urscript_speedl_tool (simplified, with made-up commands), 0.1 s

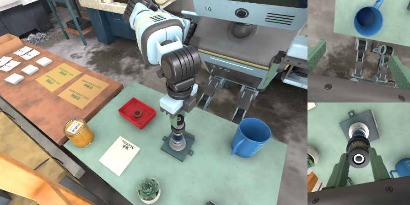R 40 434 313, 0 100 0, 69 0 72, 35. L 330 319 302, 0 100 0, -80 0 59, 110. Base. Camera 625, -7 74 66, 100 9 0

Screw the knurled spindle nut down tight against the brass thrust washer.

right: speedl(in_tool([0.000, 0.000, 0.000, 0.00, 0.00, 0.00]), a=5)
right: rq_move(132)
left: speedl(in_tool([0.000, 0.000, 0.000, 0.00, 0.00, 0.00]), a=5)
left: rq_move(0)
set_base([0.000, 0.000, 0.00])
